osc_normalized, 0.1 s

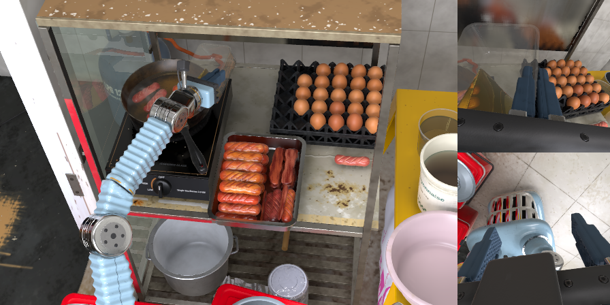R 424 -202 276, 0 0 -100, 0 -100 0, 94. L 640 647 311, 89 38 -24, 41 -91 9, 7. Camera -12 -466 1518, 33 56 -76, 81 -58 -7

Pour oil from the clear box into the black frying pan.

[0.000, 0.000, 0.000, 0.000, 0.000, 0.000, -1.00, -0.016, 0.091, -0.008, -0.018, -0.032, 0.020, 1.00]
